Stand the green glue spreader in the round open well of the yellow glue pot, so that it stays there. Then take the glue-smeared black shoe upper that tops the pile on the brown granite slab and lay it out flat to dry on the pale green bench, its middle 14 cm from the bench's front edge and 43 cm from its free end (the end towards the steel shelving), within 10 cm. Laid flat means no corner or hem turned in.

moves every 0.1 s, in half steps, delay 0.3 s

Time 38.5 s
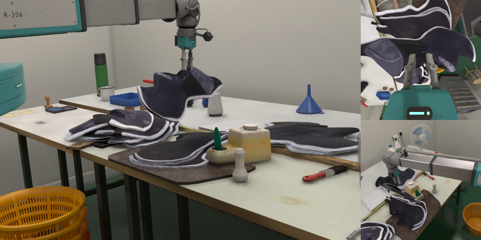C513 R505546648494600493436491424019e492498630

R548498419500522500500
R552498414500524500500
R553500412500524500500
R553500412500524500500
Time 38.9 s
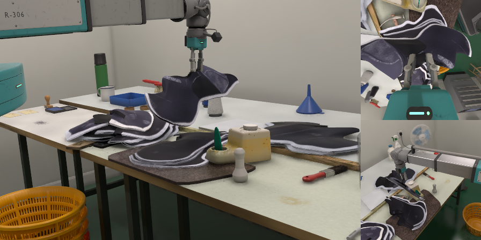C513 R514546633493600494426491434019e500498616

R553500412498524499500
R553498412498524499500
R553498412500526500500
R553500412500526500500
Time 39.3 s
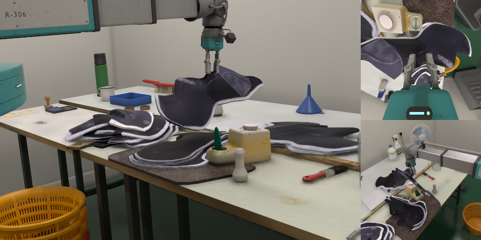C513 R525546614492600496415491448019e510498598

R553500412498524499500
R553500412498524499500
R553498412500526500500
R555498412501526498500
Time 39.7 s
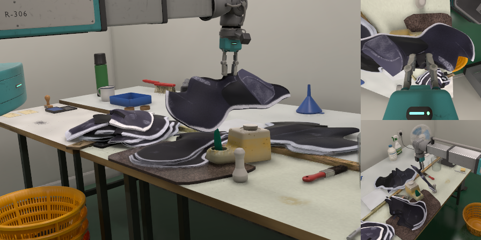C513 R537546594491600497407491465020e520498581

R555500412500526500500
R555500412500524500500
R555500412498524499500
R552498414498526499500
